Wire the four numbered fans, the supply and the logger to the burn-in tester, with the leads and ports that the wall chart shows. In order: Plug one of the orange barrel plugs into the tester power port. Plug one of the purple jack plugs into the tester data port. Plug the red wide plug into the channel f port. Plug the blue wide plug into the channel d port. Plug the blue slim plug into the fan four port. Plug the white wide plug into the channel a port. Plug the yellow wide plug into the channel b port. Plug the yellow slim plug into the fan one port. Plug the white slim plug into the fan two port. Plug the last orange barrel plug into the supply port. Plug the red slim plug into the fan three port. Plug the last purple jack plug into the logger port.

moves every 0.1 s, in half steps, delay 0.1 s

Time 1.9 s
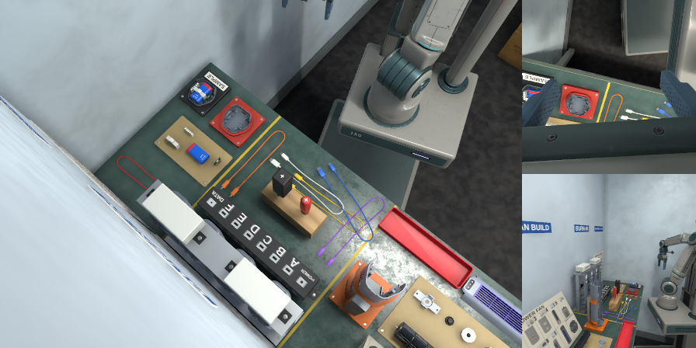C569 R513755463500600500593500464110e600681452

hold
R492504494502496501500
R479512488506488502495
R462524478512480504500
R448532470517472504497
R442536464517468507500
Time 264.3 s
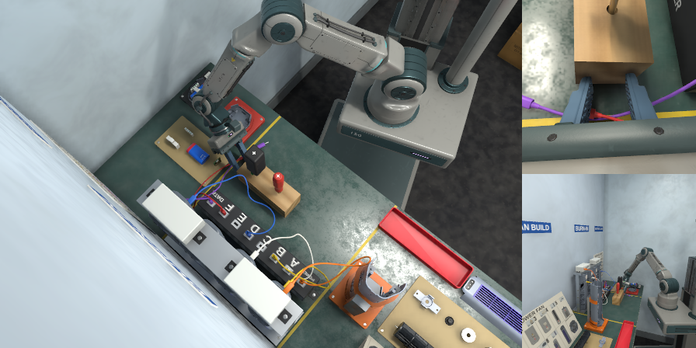C569 R469828377540569440435474428035e498718429

R539500466e507490497
R539500466e506490495
R537500465e506490487
R537500465e506490487
R538500468e506490487
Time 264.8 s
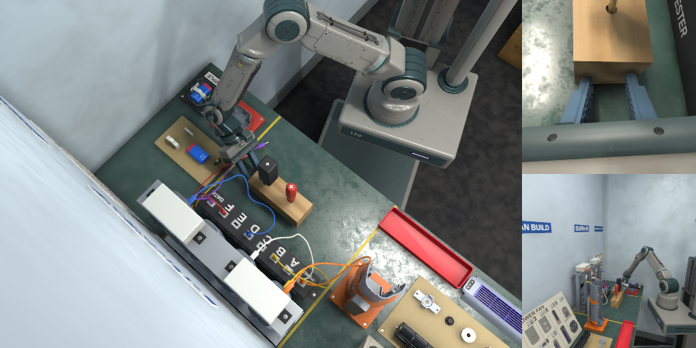C569 R478828369540569440436475428035e500715428

R538500468
R538500468
R535500468498498499500
R522500479
R513500489
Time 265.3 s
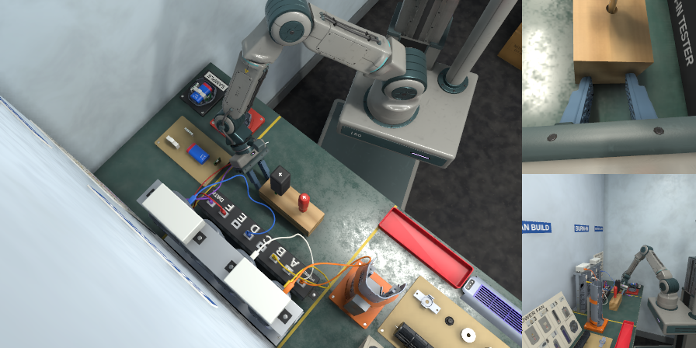C569 R485828363541569440436475428035e501713425

hold
hold
R489486509
R475472521498502499500
R462466532501512498500
R467470533503524495500
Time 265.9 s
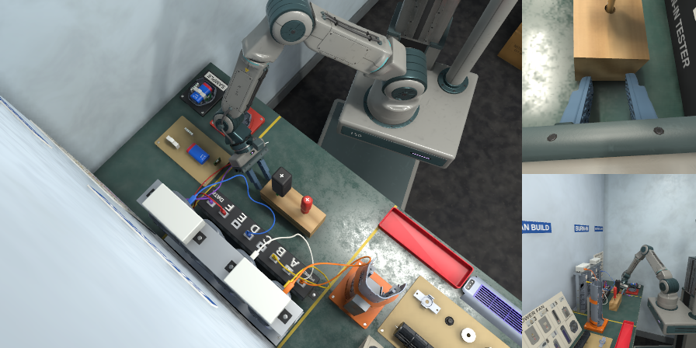C569 R482825366540568439435474428035e503711427

R474480523505534493500
R484488516503538492500
R490494510503540492500
R490494510506540492500
R490496510506542492500
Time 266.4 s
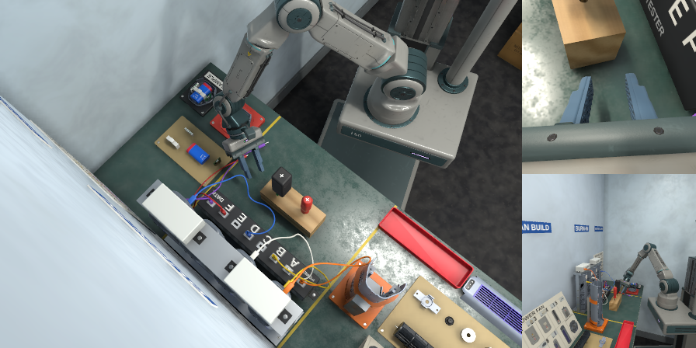C569 R477821371525569432415481450035e508706431

R487496511506542492500
R489496512504540491500
R489494512507540490500
R489494512507540490500
R489494512507540490500
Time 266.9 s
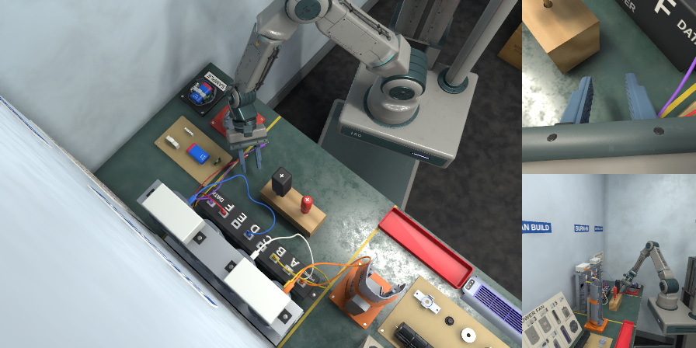C569 R474820374506572431402491482035e513701432

R488494514507540490500
R490496515507540490497
R491494513509540491500
R492496514510540490500
R490496515510540490500
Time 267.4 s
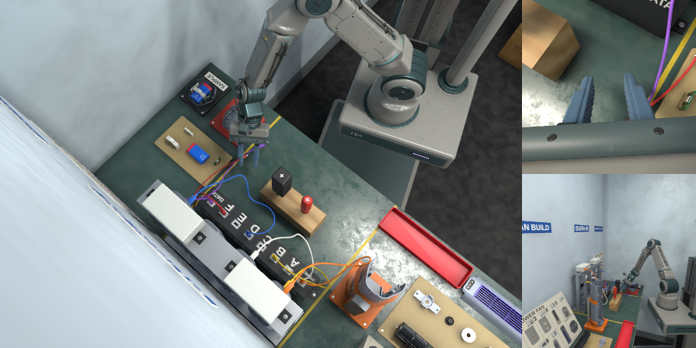C569 R471819377488577438402501520032e518696430

R491496516510540490500e522482493
R493496517510540493500
R494496518510538493500
R494498518510538493500
R496500519511540491500
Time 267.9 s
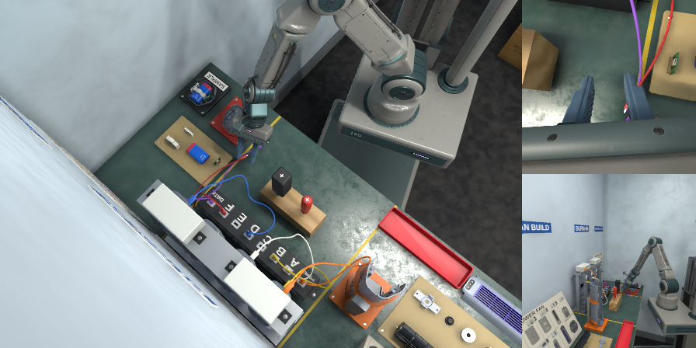C569 R469818381477583449413505549032e523692428

R498498520512540494500
R498498520512540494500
R499498522511540495500
R500502520511540495497
R503514517509536494500
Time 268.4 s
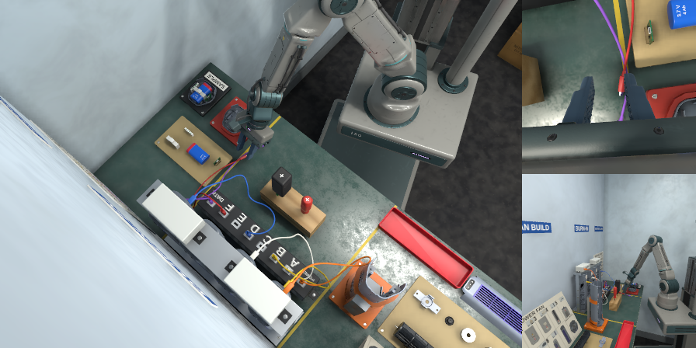C569 R469818387467589470438503579029e528689423

R499526512508532496500
R495538504507520497500
R493540500
R494528501
hold
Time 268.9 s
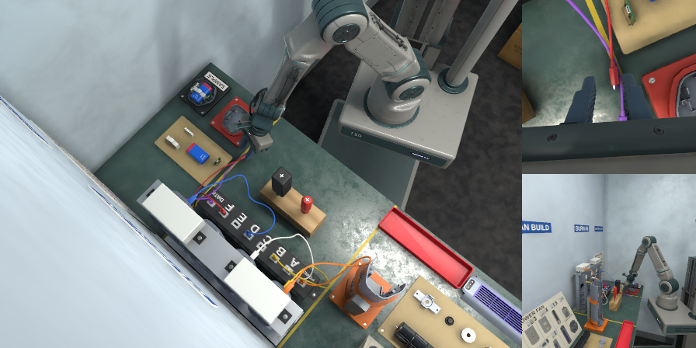C569 R468827389465591479451501587029e525692406

hold
hold
hold
R493512500500496500494
R488526499500492500492
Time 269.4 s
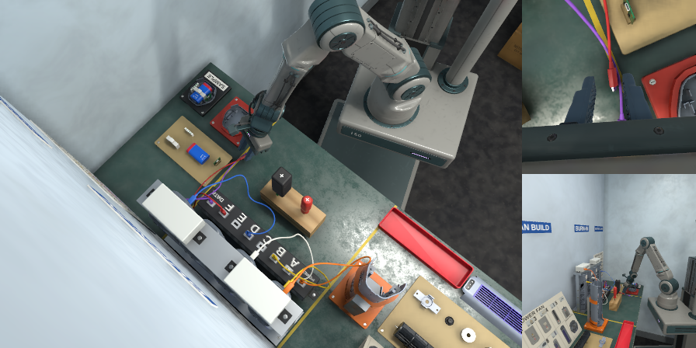C569 R467827388465591479450500587022e524693406

R487532501500492500500e471524489
R491528499e476520485
R496522499e483518483
R497518498e488514482
R498512499e493510490
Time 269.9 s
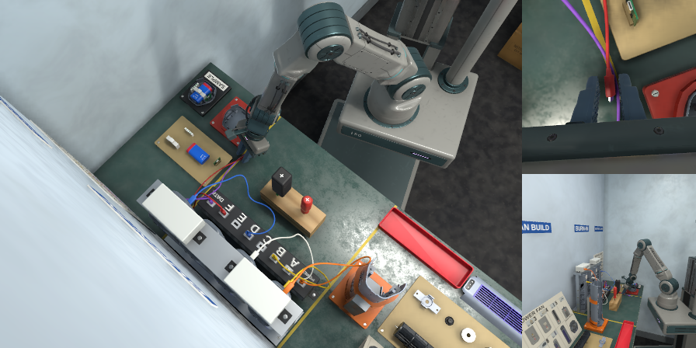C569 R465834388466591478447501585021e519698402

hold
hold
hold
R500498500500500500479
hold
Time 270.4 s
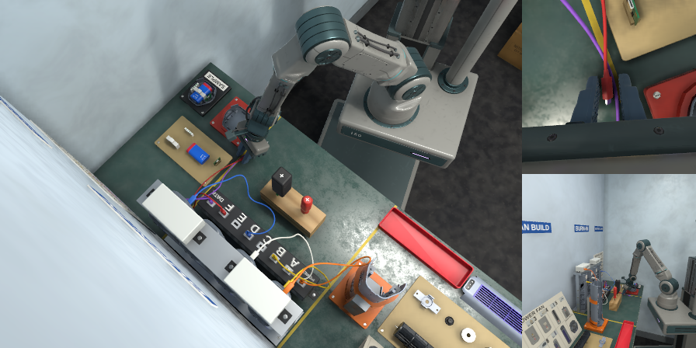C569 R465834388466591478447500585017e518698402

hold
hold
hold
hold
R506480502500502500500
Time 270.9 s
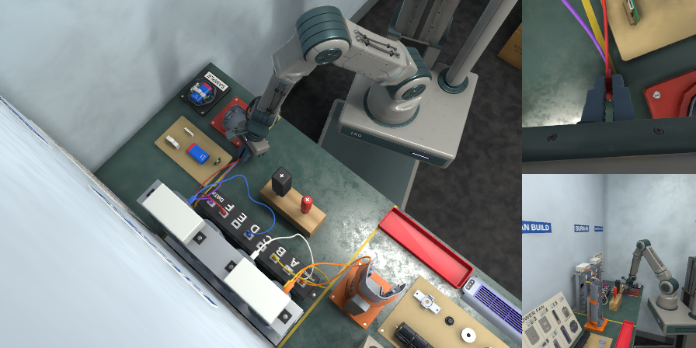C569 R465834388466591478447500585007e518698402

R516464502501506498500
R535468503502514494500
R554488504505522489500
R562500502505526486500
R566502503504526488500
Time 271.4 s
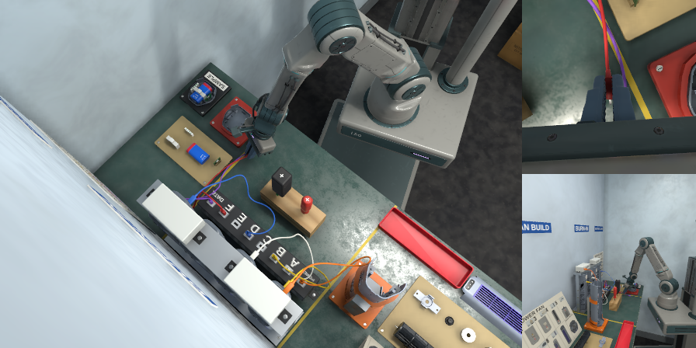C569 R476829389469594486461501592007e526692403

R566502503504528488500
R565504502505528486500
R562508502505526486500
R558514505504522488500
R540524502503516492500
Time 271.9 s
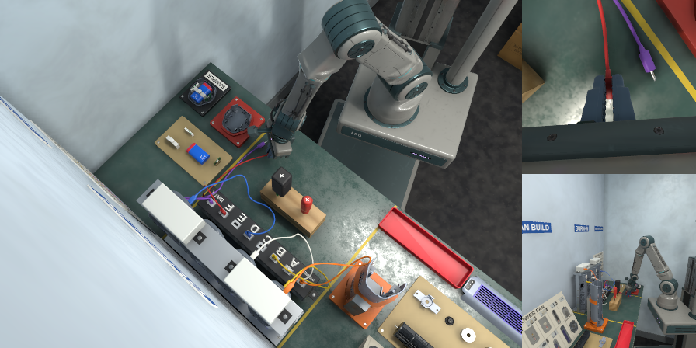C569 R492831390477597495482501598007e532690398

R520530500502508497515
R506524499
R500510500
hold
R500496500500500500504
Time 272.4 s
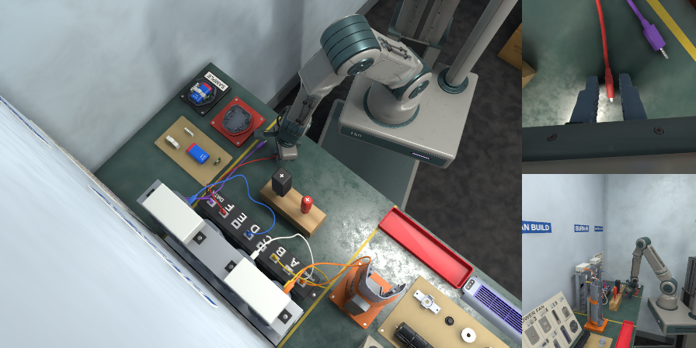C569 R493835390478597496484500599026e531692391

R503480500
R506462502500500500504
R506452502
R506458502
R503474502
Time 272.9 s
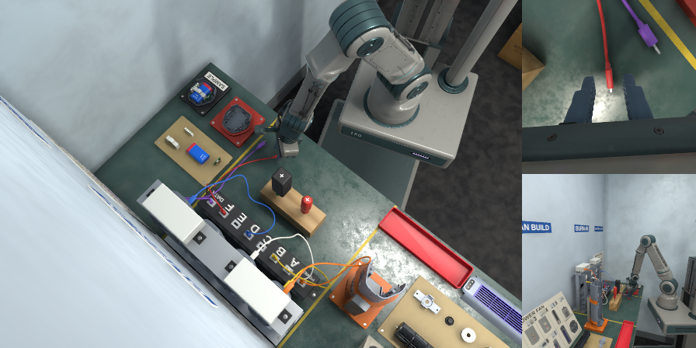C569 R494827390478597496484500599030e537686401

hold
hold
hold
hold
R497500505503508500500
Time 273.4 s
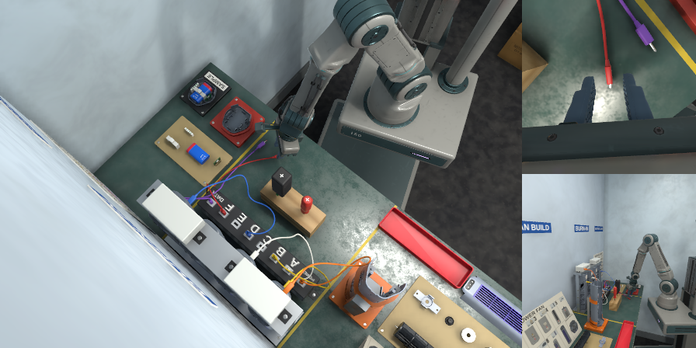C569 R494825390478597496484500599030e537685403

R494500513507516497500
R489498519512526496500
R485498524515532496500
R483498527518536496500e497508473
R485496528518538496500
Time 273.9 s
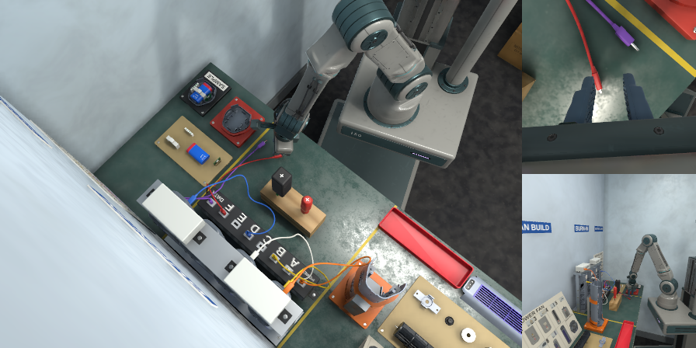C569 R491825395481598511506490599030e536687400

R487496528518538496500
R487496528517538497500
R487496528517538497500
R490494525517538497500
R491494523517540497500
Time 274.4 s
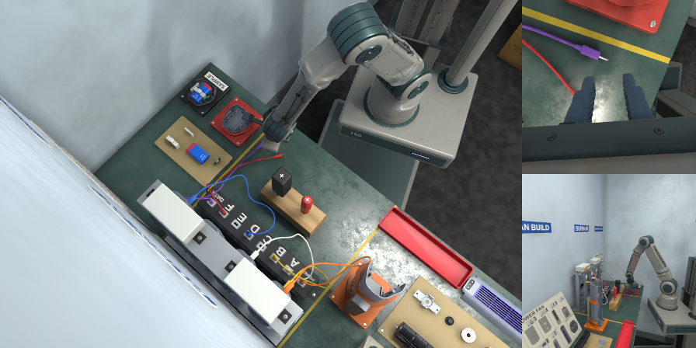C569 R488824402492595530537475590030e534690395

R492494521518540498500
R493496520518538498500
R493494520518538498500
R494494518517538500500
R497496515517538500500
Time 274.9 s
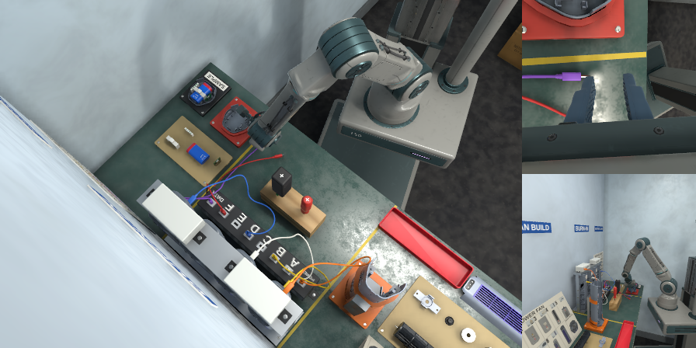C569 R487823407507589546566462565030e529695389

R497496510517538500500
R497496510517538500500
R499496509516538502500
R500496507516538502500
R500498503516538502500
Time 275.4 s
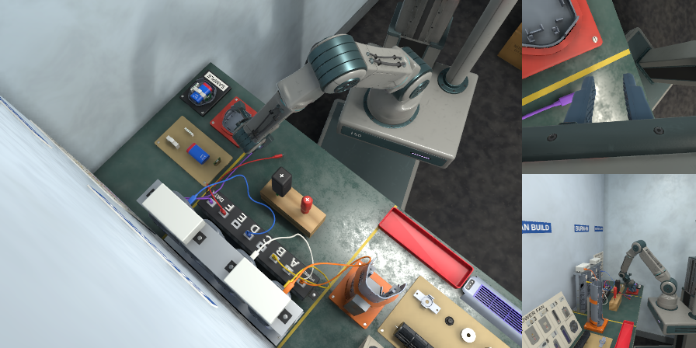C569 R486822409522582553581455537030e524701384

R499498502518540503500
R500498500518540503500
R500498497518538503500
R500498497516538502500
R499498494515538503500
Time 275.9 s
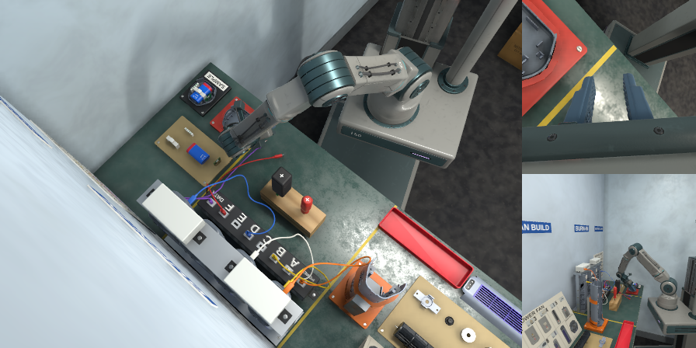C569 R486822409538575554589454501030e519708380

R500498493517538504500
R500500490517538504500
R501500488518538503500e481532482
R499500487518538503500
R499500484518538503500
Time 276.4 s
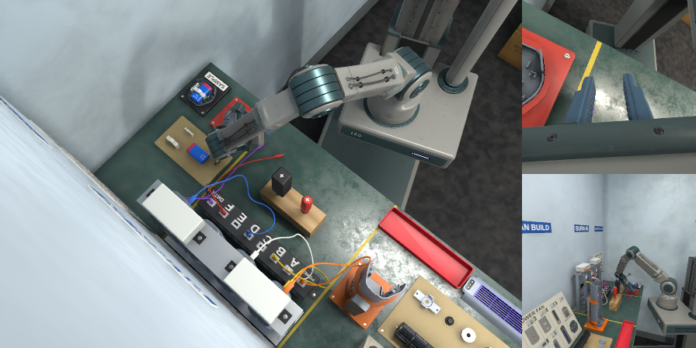C569 R486821406555568549583460461030e514715377

R498500482518538503500
R498498482519538501500
R499500477519538501500
R499502477519536501500
R499500477522536501503
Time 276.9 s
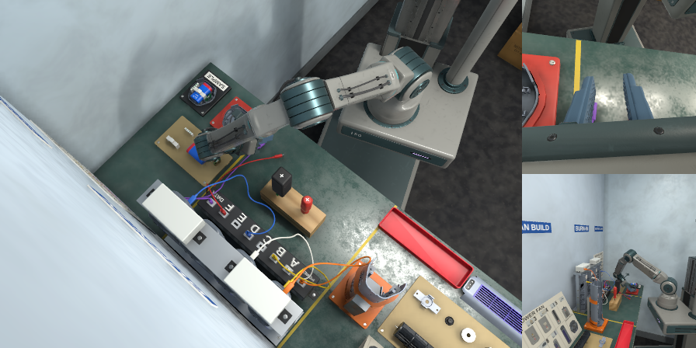C569 R486821401569561540566470431030e509723375

R499500474523536499500
R498500472523536499500
R496500470523536499500
R498500472523536499500
R498500469522534496500
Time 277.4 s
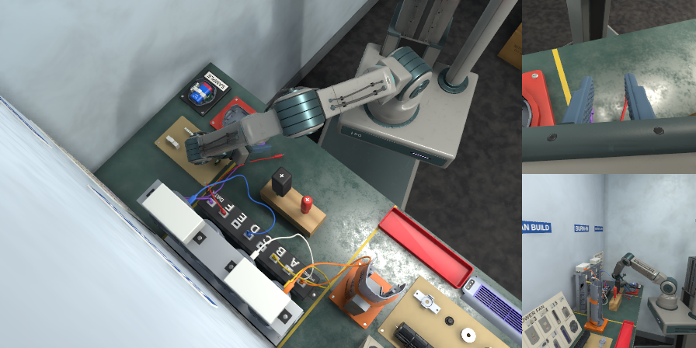C569 R485821394580553528541487410033e505731374

R499502470522534496500
R507514473522532496500
R515526479520528497500
R524536487512516496500
R526536499504506498500
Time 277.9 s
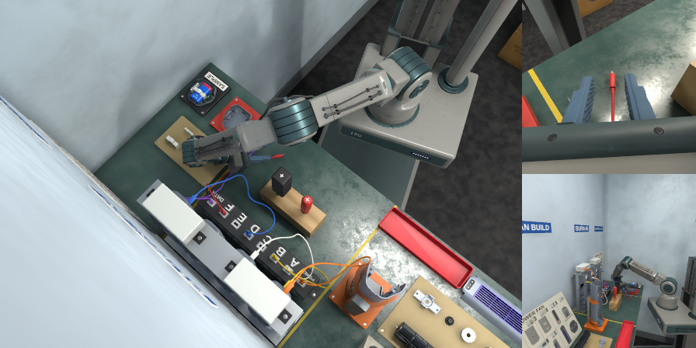C569 R488827389586547518520500402033e503739372

R518524503
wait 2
R500500500
hold
R506504502500502500487
R517512504e506502492
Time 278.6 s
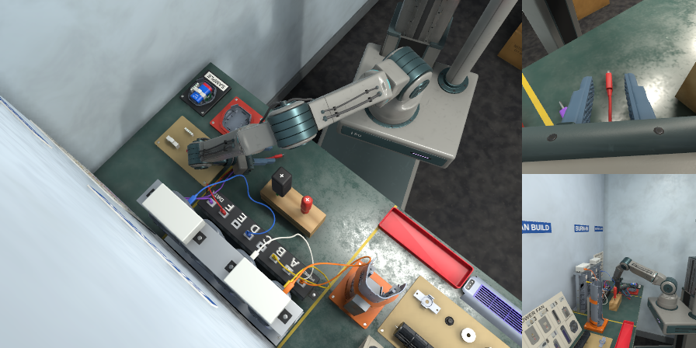C569 R490829389587547518520500402019e503740372

R523520506500502500497
R521522505
R517522504
R510520503
R507516500
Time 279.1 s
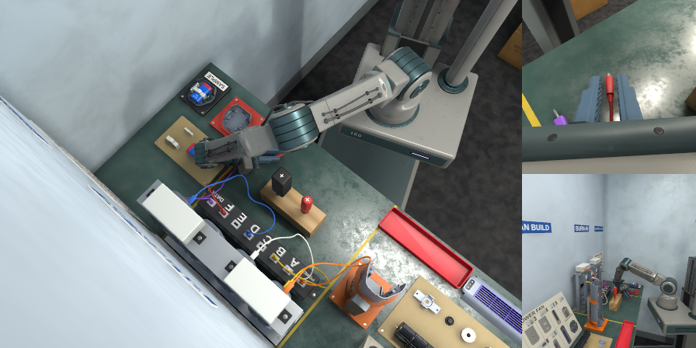C569 R494834390587547517519500402016e503742370

hold
hold
R502502501500500500484
hold
hold
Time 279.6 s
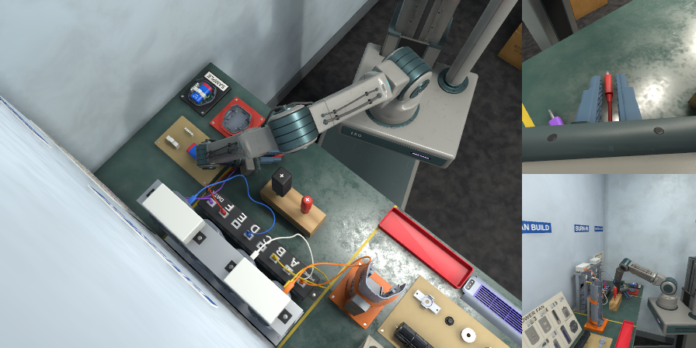C569 R495835390587547517519500402007e503742370

hold
hold
hold
R502480501
R500454500500502503500
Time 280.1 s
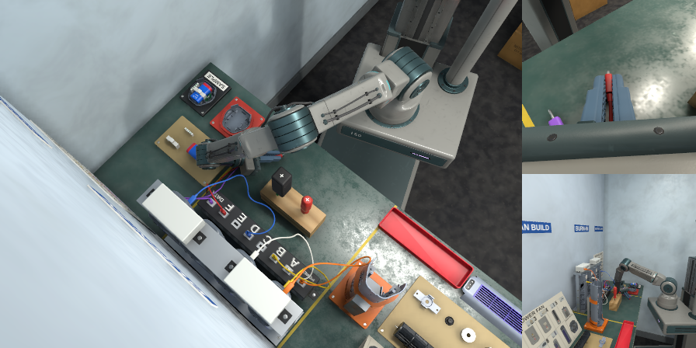C569 R495834390587547517519500402007e503741370

R497430498500508510500
R493424493498514516500
R488432489498520523500
R485444487497526528500
R484452484496528529500e538430515
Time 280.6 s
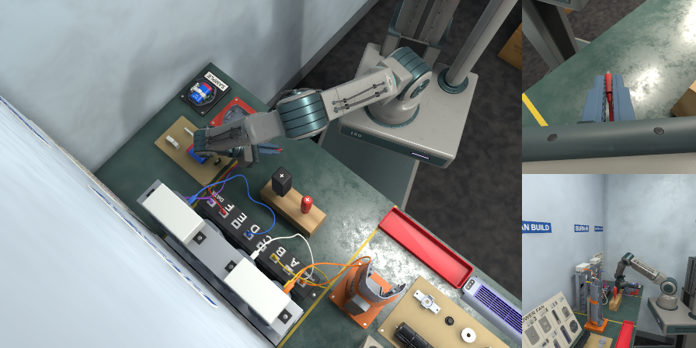C569 R493819389581558507508501400007e510723374

R482452484495528531500e541432515
R482452484495528531500
R479452485496530529500
R479454485496530529500
R479454485498528530500
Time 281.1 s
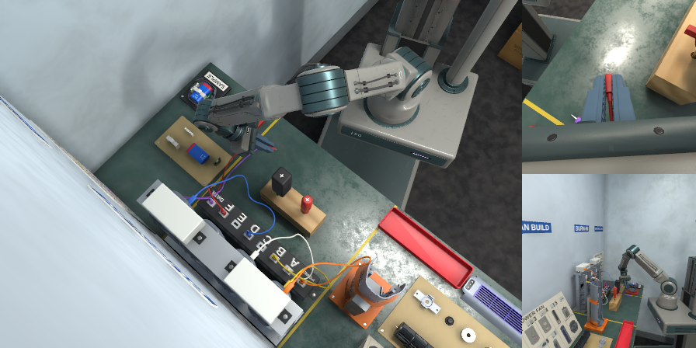C569 R488807385563577487483497401007e521706378

R479454485497528532500
R477454484495528531500
R476454485495528531500
R473452486496528529500
R473454486496528529500
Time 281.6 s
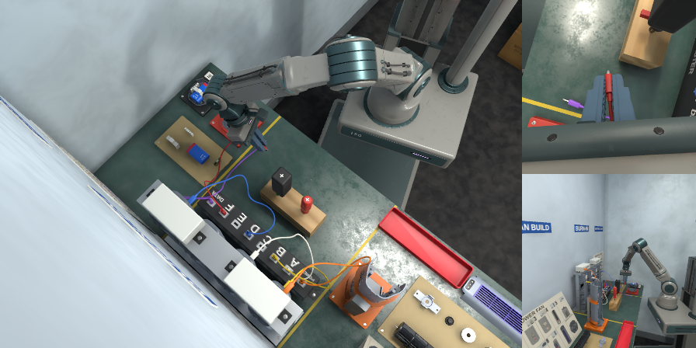C569 R482795381535590472462487409007e536692385

R472454485495528531500
R473456483495528531500
R473454483495528531500
R471456482495530531500
R471456479495528531500
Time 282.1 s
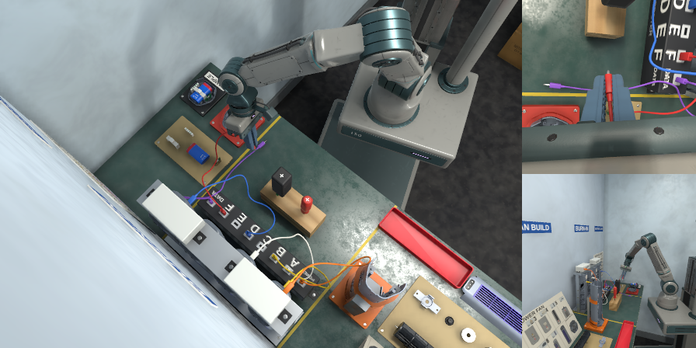C569 R474783376499593464445470422007e551683393

R473458476495528531500
R475460470492528531500
R478460462492528531500
R481460457490526532500
R485464452488524531500
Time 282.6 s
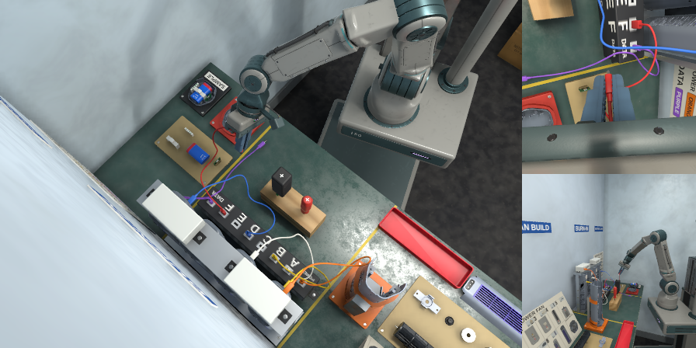C569 R468773369469588463439452437007e563677403

R487466449487524532500
R489470443487524532500
R491474440485522531500
R493480451487518525500
R497486466492514519500
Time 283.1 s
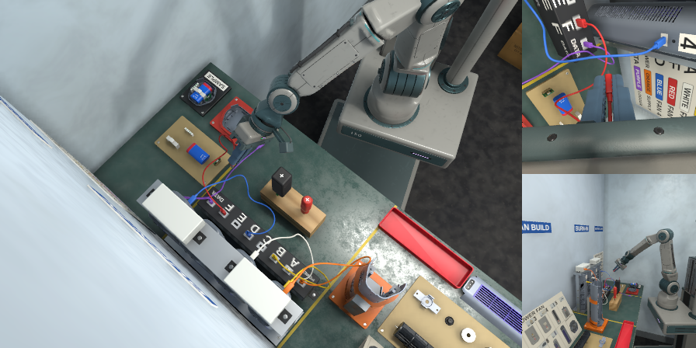C569 R465765355438570463445428457007e568675408

R500488473494510515500
R500490473494510515500
R496490470492510519500
R497488456487514525500
R498490444485516531500e484508467
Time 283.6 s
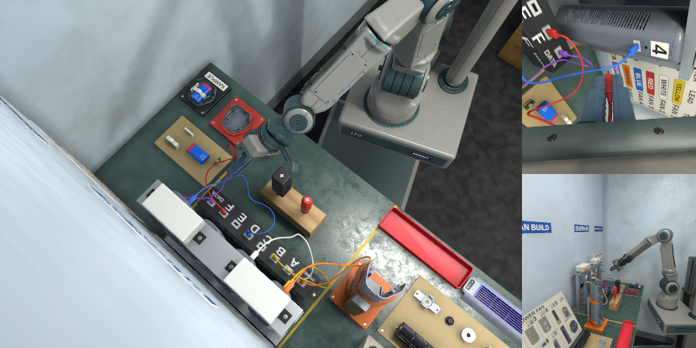C569 R465763348425556466453418468007e567676408

R500496438484516536500
R498500444482514536500
R499504443481510538500
R501510444479508537500
R498514447479504537500
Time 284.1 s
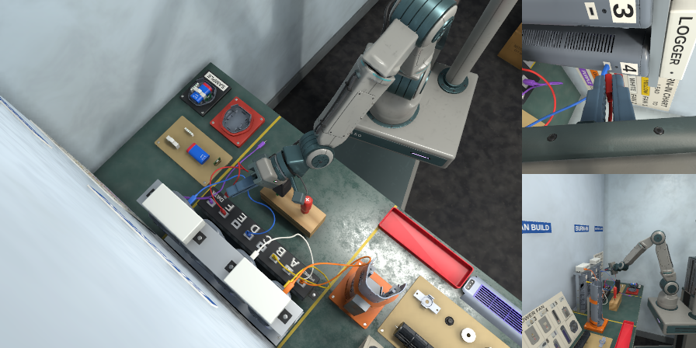C569 R465763333408526469478404486007e561681391

R500520448478500534500
R499530450481498530500
R497540456485498524500
R493542468492498514500
R493534483
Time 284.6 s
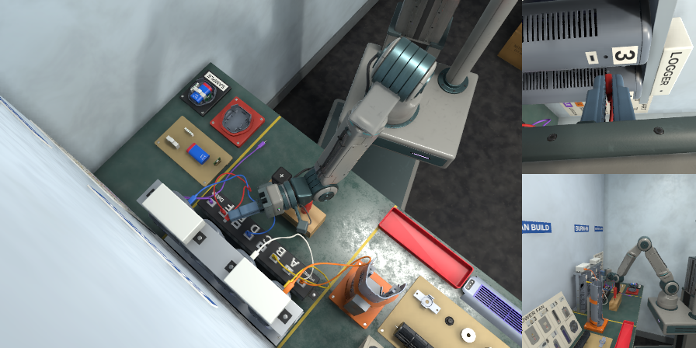C569 R464770322406501467499400500007e552694370

R496518495
hold
hold
R500500500
hold
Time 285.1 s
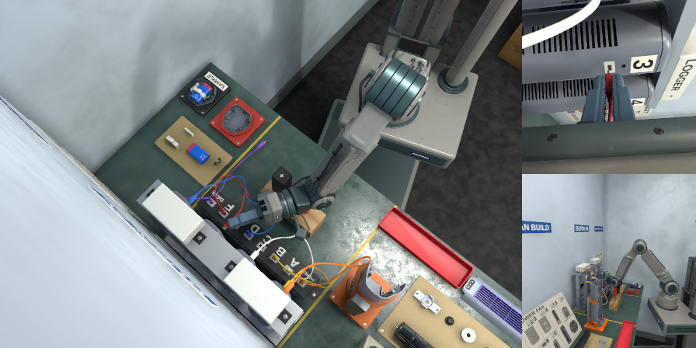C569 R464774321406500466500400500007e551696368

hold
R493498500
R484496498500502500500
R483496496
R489498492
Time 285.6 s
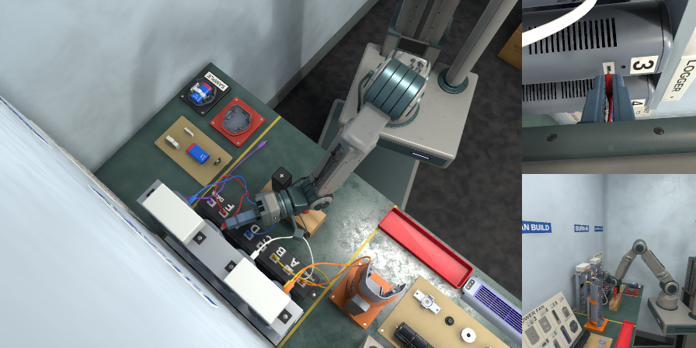C569 R461773320406500467500400500007e550696368

R490500490
R488500489
hold
hold
R486500485
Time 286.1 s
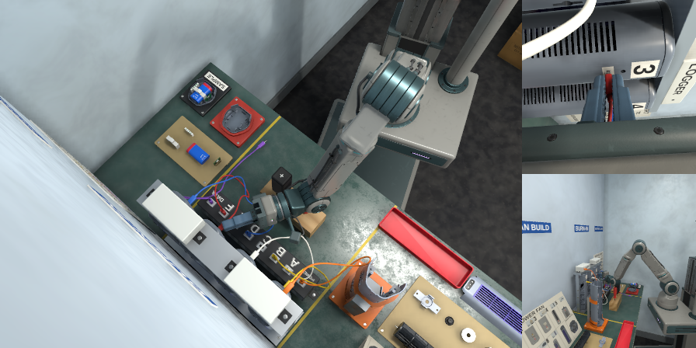C569 R460773320405500468500400500007e550697367

R482500480
R482500480
R489500487
R495500494
R502500501
